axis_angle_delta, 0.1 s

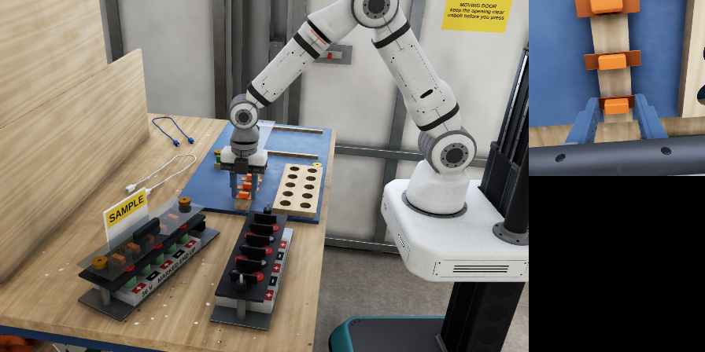R 557 -13 45, 0 0 -100, -98 20 0, 40. Camera 550 1066 667, -4 -88 -47, -100 3 2

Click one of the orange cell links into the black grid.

position: 0.0 0.0 0.0; gripper: 0.4
